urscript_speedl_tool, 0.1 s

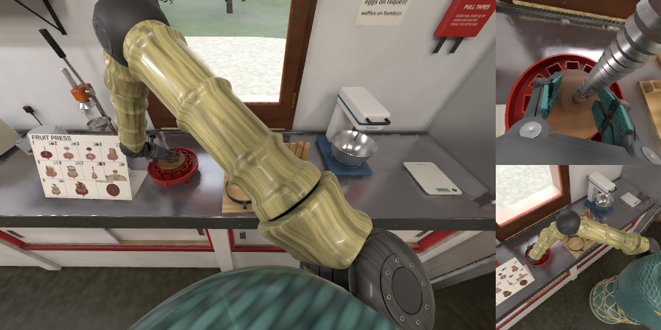R -385 629 696, 20 76 62, 95 0 -30, 64. Base. Head -40 45. Camera 752, 0 71 71, 100 0 0

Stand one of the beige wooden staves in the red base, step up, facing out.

speedl(in_tool([0.020, -0.009, -0.181, 0.00, 0.00, 0.00]), a=5)
rq_move(110)
set_base([0.000, 0.000, 0.00])
set_head([0.00, 0.00])
